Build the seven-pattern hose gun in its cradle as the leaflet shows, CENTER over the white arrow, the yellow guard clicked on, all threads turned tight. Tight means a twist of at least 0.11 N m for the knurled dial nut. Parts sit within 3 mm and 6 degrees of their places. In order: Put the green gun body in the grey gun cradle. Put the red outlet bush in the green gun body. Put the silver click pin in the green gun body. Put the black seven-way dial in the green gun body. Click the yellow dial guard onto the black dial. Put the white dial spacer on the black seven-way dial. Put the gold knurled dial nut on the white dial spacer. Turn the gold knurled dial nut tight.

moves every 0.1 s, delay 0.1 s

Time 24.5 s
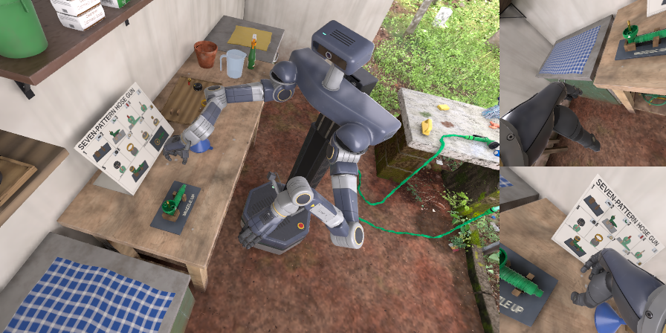C554 R446710404500600499402500519028t515515625i515573626m506543575r490540566l479539559e482681471 L528707328500600500586500551096t515512623i521394624m504394625r487393622l472396602e611704327

R497493555500496500500t500510500i500496500e502505551
R498493556500496500500t500503499i500494499m500500499e506505550
R498492556501497499500t500502500i500499500m500501500e510506549
R497493555501497499500t500505499i500496499e513505546
R497494554500497500500t501512497i501490497m500500498r500500498l500500498e517505546
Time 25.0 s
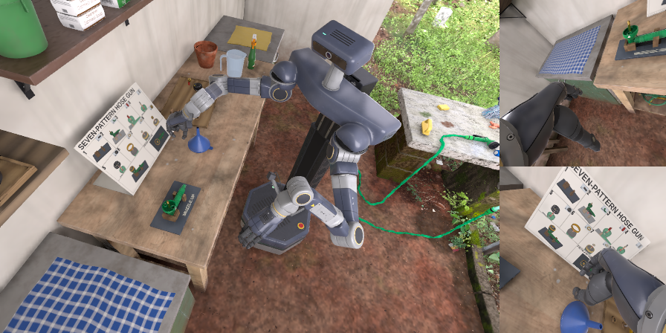C554 R443706434500600500401500513016t515524624i515566625m506544574r490540566l479539559e483684500 L528706328500600500586500551096t515512623i521394624m504394625r487393622l472396602e611703327

R498495554500497500500t500501500i500502500m500499500r499500500l500500501e520506543
R498496555500497500500m500500501r500500501l500500501e523507540
R498498555500497500500r500500501l500500501e526508538
R498500554500497500500e528509534
R498503554500497499500e530510531
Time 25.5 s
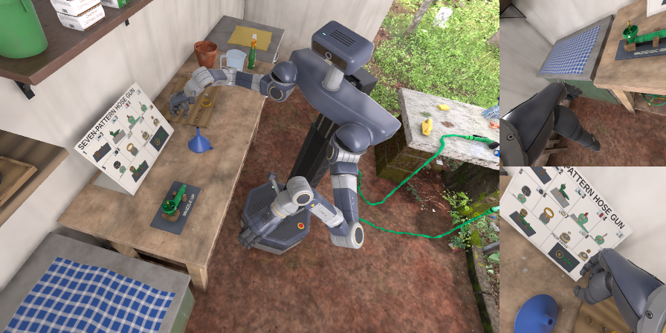C554 R440704464500600500400500507014t515527624i516567625m506544575r490540566l479539560e494688525 L528706328500600500586500551096t515512623i521394624m504394625r487393622l472396602e610704327

R498506554500497500500e532511528
R498509554500497500500e533512525
R498511553500496500500e532512520
R498512553501497500500e531512516
R498513553501497500500e528511512
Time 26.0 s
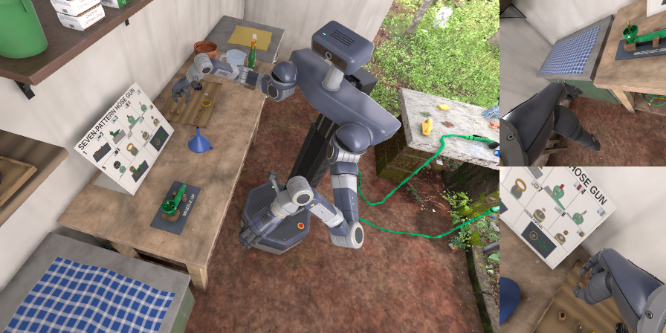C554 R437709494500600500400500500014t515526624i516567625m506544575r490540566l479539560e512695541 L528706328500600500586500551096t515512623i521394624m504394625r487393622l472396602e610704327

R498513552500497501500e527510510
R498513552500497501500e524508508
R498512553500497500500e519506506
R498513553500497500500e515504505
R498513553500496500500e512502504
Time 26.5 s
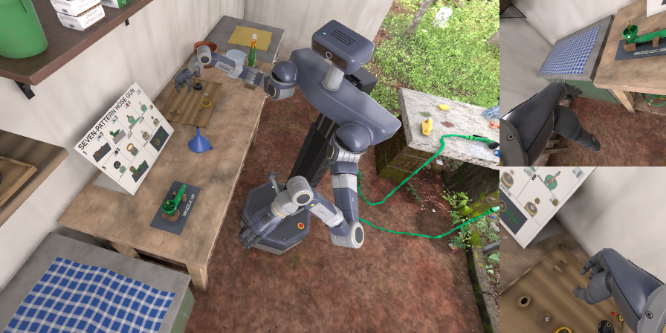C554 R434717523500600500400500494014t515526624i516567625m506544575r490540566l479539560e525700547 L528707328500600500586500551096t515512623i521394624m504394625r487393622l472396602e611704327

R499512553501496500500e508500503
R499512552501497501500e504497503
R498513552500497501500
R498513552500497500500
R498512552501497500500
